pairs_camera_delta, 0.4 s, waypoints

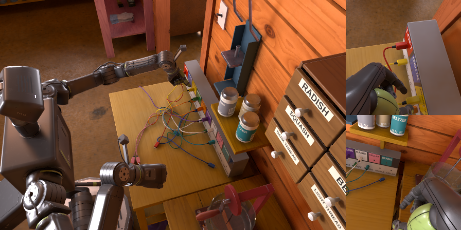R -61 200 953, -3 29 96, 100 -3 4, 12, tips 15 28 125, 15 65 125, 6 44 74, -10 41 66, -22 39 59. L 73 -157 1400, 65 65 40, 32 24 -92, 11, tips 15 -29 124, 16 -66 126, 7 -43 73, -10 -39 64, -21 -39 59. Base. Camera 1125, 1 -62 -78

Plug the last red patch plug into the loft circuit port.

R: position x=+0 y=+0 z=+0 grip=+1 thumb thumb_x=+0 thumb_y=-1 thumb_z=+0 index index_x=-1 index_y=+1 index_z=+0 middle middle_x=+0 middle_y=+0 middle_z=+0 ring ring_x=+0 ring_y=+0 ring_z=+0 little little_x=+0 little_y=+0 little_z=+0 | L: position x=-31 y=+0 z=-26 rotation rx=+2.8 ry=+6.4 rz=+8.7 grip=-1 thumb thumb_x=-1 thumb_y=-1 thumb_z=+0 index index_x=+0 index_y=+0 index_z=+0 middle middle_x=+0 middle_y=+0 middle_z=+1 ring ring_x=+0 ring_y=-1 ring_z=+1 little little_x=+1 little_y=+0 little_z=+1
